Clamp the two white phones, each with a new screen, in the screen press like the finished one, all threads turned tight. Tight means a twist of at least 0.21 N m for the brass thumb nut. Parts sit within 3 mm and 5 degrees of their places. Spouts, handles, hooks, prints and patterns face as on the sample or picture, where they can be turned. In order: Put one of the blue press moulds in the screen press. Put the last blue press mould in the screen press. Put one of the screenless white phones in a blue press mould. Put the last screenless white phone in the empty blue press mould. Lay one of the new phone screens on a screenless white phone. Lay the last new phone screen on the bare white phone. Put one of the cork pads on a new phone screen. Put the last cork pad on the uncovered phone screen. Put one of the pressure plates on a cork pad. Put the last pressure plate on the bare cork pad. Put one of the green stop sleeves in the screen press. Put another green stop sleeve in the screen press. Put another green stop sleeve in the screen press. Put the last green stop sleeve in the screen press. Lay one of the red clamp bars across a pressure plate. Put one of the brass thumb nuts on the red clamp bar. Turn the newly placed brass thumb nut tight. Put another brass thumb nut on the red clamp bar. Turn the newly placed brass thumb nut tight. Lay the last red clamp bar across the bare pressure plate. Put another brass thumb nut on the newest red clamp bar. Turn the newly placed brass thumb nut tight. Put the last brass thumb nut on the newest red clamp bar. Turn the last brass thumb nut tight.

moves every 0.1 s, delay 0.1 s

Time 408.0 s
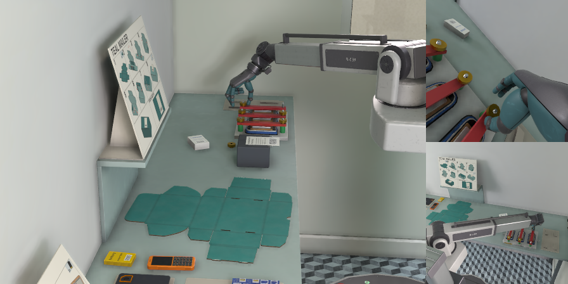C522 R527720909500600500402500482051t513511623i524577623m506577623r492531578l482532570e567666897

R477501503t499510498
R481500513t496511498
R492500521
R503501522t495503500
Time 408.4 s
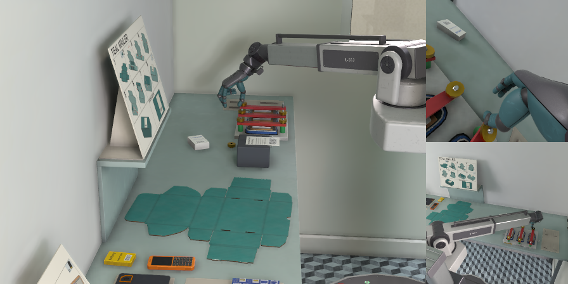C522 R519720910500600500402500483041t517521621i524577623m506577623r492531578l482532570e559666900

R513500516t499498501
R519500507t500496501
R522500496t501494501
R521500487t501500500i500496499m500499500
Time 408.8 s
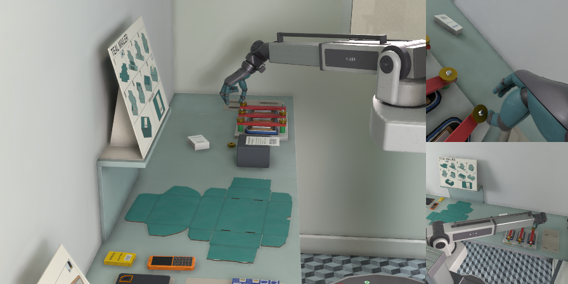C522 R523720916500600500402500482040t514522622i524577623m506577623r492531578l482532570e563666904

R517499488t503504501i500493500m500496501
R512499492t504501500i500494500m500496500
R506499497m500495500
Ri500495500m500494500
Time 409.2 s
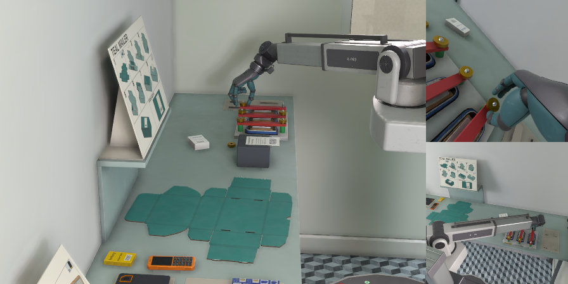C522 R531720912500600500402500482035t514522622i524571623m506574623r492531578l482532570e571666899

R499500500i500494500
Ri500494500m500495500
Ri500494499m500495500
Ri500498500m500495500
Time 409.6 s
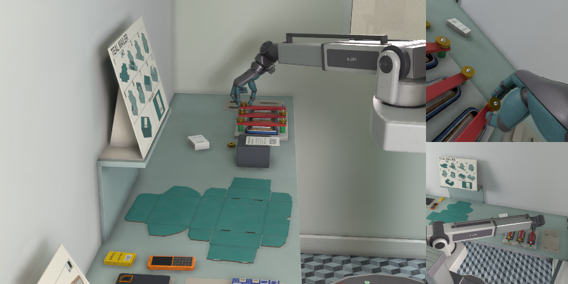C522 R531720912500600500402500482032t515520622i524566623m506568623r492531578l482532570e570666899

Rt500501500i500498500m500499500
Rt501510498i499495499m500496498r500500498l500500499
Rt502521495i498489498m499491496r500499496l501499497
Rt503529489i498483495m499485493l501499496
R500500500500503500500t503526490m499485493r500499496l502499496
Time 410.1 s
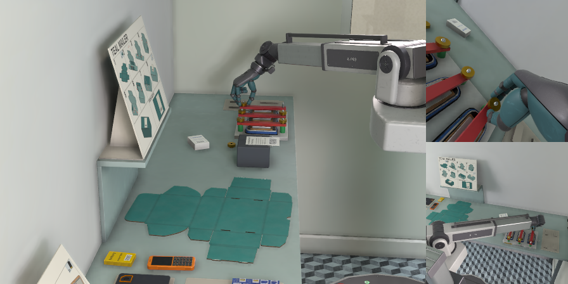C522 R531720912500600500402500482023t515526621i524563623m506566623r492531577l482532569e570666899

R500500501500517500500t503527489i497482494m499483493r500499496l502499496
R500499500500532499500t502519494i497487497m500487496r500499496l501500496
R500499500500540499500t502517494m500488496r500499496l501499496
R500500500501542500500t503520493i497486496m501487495r500499496l501499496
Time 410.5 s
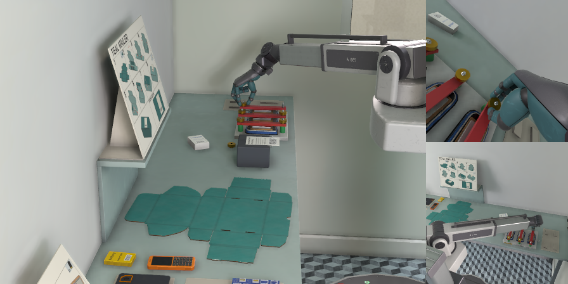C522 R531720912500600499400500505020t515528621i525562623m505565622r492530573l484531563e572666894

R500500500501542500500t503523491i497484495m500484493r500499496l500500496
R500500500501542500500t504526489i496483494m500483492r500499496
R500500500501542499500r500499496
R500500500501543499500r500500496l500501499
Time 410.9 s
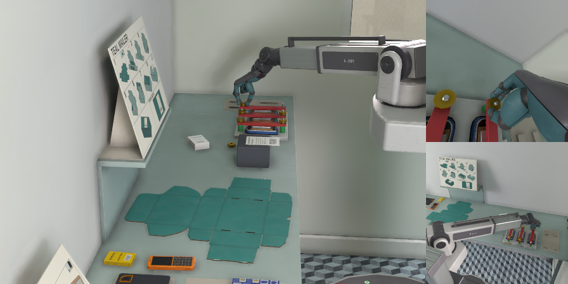C522 R531720912500600499425500566020t514528621i525561623m507565623r492528568l483531558e568665876

R500500500500543499500
R500500500500543500500
R500500500501543499500t507526489r500500497
R501500500501543499500
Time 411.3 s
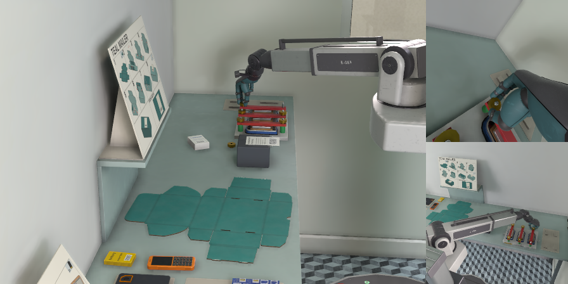C522 R531720913499600499476501597020t511528621i525561622m507566623r492528566l483531557e556665868

R501500501500543499500
R501499501500543499500t512527489m497482492r500501498
R500499500500542498500
R502500500500543498500
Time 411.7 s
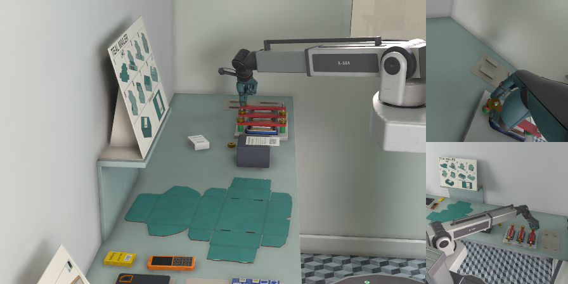C522 R530720913499600500528501596019t513528621i524560622m508565623r492528564l483532557e545665868

R502499499500543499500
R502499498500541499500i497487496m500482492
R502499498499532499500
R502499497499522499500
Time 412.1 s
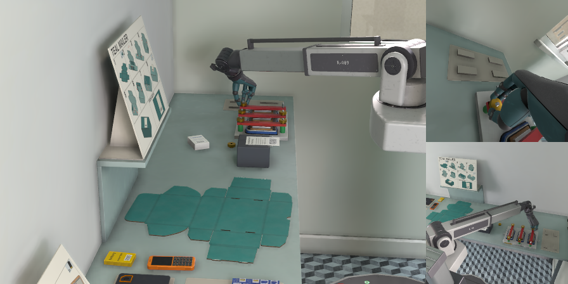C522 R530720914499600501576500565018t515529621i523558622m505566623r492529564l483532557e530666876

R503499495499516499500t499523490i498487495m499477490
R502499493499515499500t496516493i498487495m499480492
R501499493498515499500m500480492
R501500493498513500500t495516493i498487495m502479492
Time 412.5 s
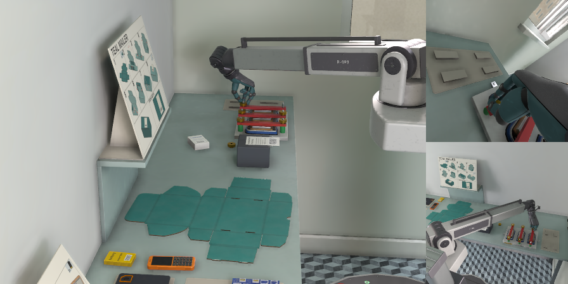C522 R531720915500600501591499542001t524542616i522553621m503563623r492529564l483532557e525666882

R501500493499508500500t495517492i498487494m500478491
R500500493499504500500i498487494m499477491
hold
Rt496516492i501486494
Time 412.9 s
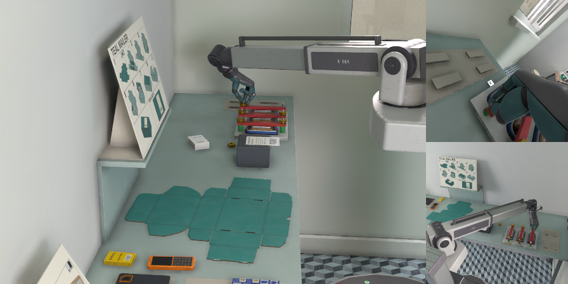C522 R532719916500600501595500530000t523544617i519552620m499561623r492529564l483532557e524666885

R499499498500500500500
R499500498i502488495
hold
Ri503486494
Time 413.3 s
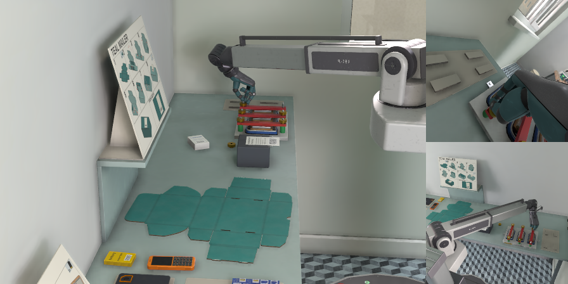C522 R532719916500600502596499530000t522545616i517553620m500558623r492529564l483532557e524666886

hold
R499500500500500500500t497514493
Rt497515492i496484493m505482491
Rt497516491m504481491
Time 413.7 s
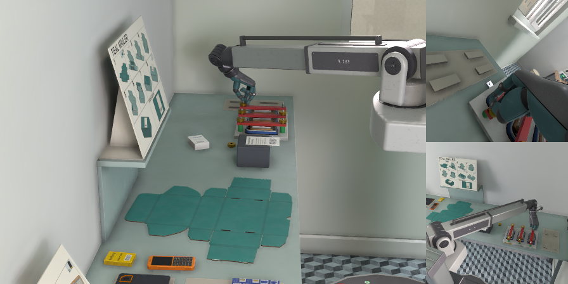C522 R533719916500600502596499529000t522545617i526553621m501556623r492529564l483532557e525666886

hold
hold
Rt498514492
Rt498512492i500485493m497485492
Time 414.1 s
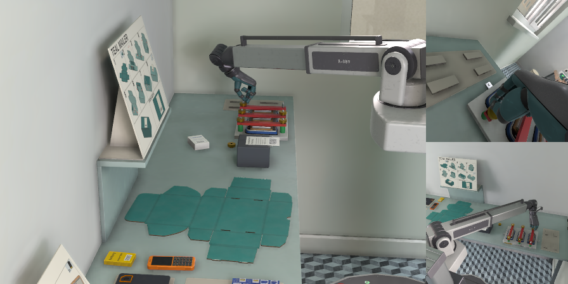C522 R534718916500600502596499529000t520546616i520554621m508554623r492529564l483532557e525666886

Rt498509494i500487495m498490495
R495504496t498506495i502489496m498492496r499500500l501500502
R493505490498499500500t497493500i505500500m500504499r499500503l501500505
R493506487497499500500t496477504i504515503m501516501r499501510l500500507
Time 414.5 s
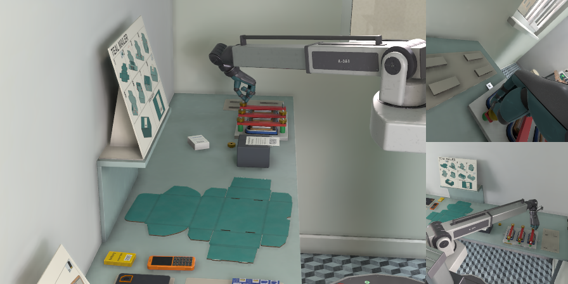C522 R533718917501600503596499529000t519546616i519555621m505551621r492529564l483532557e525665886

R494507489t496471505i503523503m500519501r500501508l500500508
Rt498477505i502522503m500521502r500501505
Rt497481505m500517501r500501503l500500503
Rt496481505i500504500m500507500r500501503l499500502
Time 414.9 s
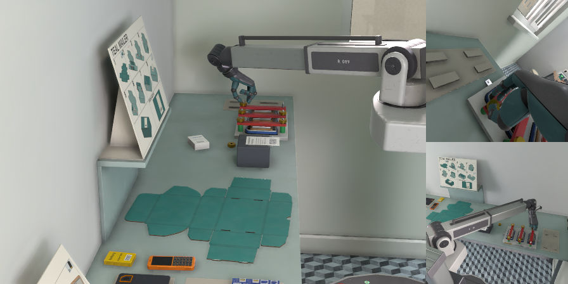C522 R532718914501600501596499530025t518532616i524574624m506570623r492530574l483531565e524665885

Rt495480506i500500499m500499500r500501503l499500502
Rt495478506m500497500r500501503l499501505
Rt495476506i500499500
Rt494474505i500499500
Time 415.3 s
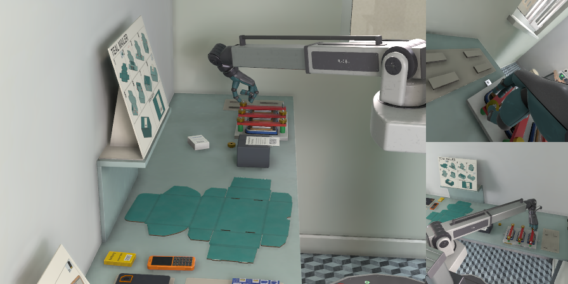C522 R532718914500600501596499529031t517530618i524577623m506576623r492531577l482531567e524665885

Rt494473505
Rt494471504
R496508497t494470503i500499500
Rt493469503
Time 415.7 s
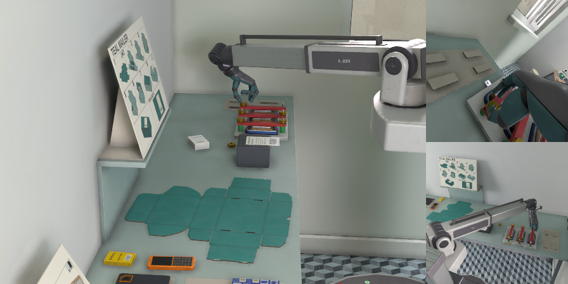C522 R532717914500600501596500529034t516527621i524576623m506575623r492531578l482532570e524665885

Rt499494500
Rt503513499
Rt504517499
hold
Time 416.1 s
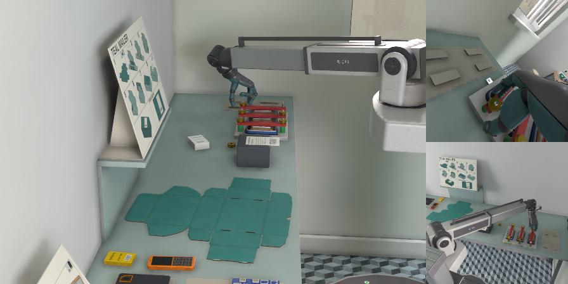C522 R531719913500600500595499530053t512508623i524575623m506575623r492531578l482532570e524666884

Rt501506499
R499500500499498500500t500498499i500498499m500499500
R499500499499481501500t500500499m500498500
R499501499500462501500t500503500i500498500
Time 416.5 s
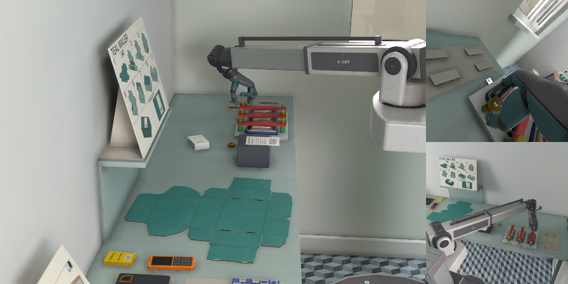C522 R531719913500600500595500531041t515519622i524575623m506575623r492531578l482532570e524666884

R499500498500451501500t501505499i499496500m500498499r500500499l501500500
R499500498500448501500t500499500i500501500m500499500
R499499499501448501500t500501500i500501500
R500499499501448501500t500507499i500498500m500497500
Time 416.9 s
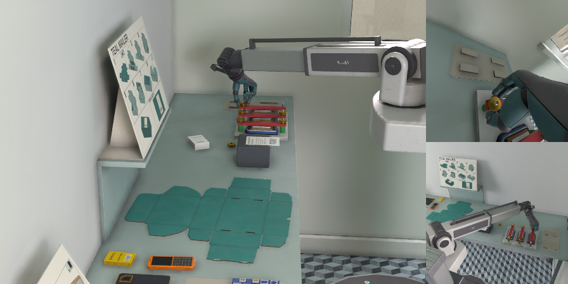C522 R531720913500600498560502580036t515521621i523571623m506573622r492531578l482532570e535666872

R500499499501448501500t502519496i499490499m500492498r500499496l501500497
R500500499501450501500t500501500i500499500m500499500r499500500l500500501
R500499500501467501500i500499500m500498501
R500499501501486501500t499501500i501500500m500499500
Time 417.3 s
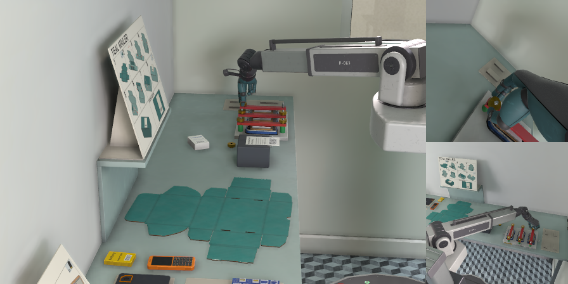C522 R531720912500600499491501600024t516529620i523567622m506569622r492531576l482532568e554665868

R499500500t501516496i499492499m500493498r500499497l501500498
Rt503528490i498486497m499488495r501499496l502499496
Rt499496501i500501500m500502501r501500500l500501501
Rt500504499i500501500m500498500r500500501l500501502
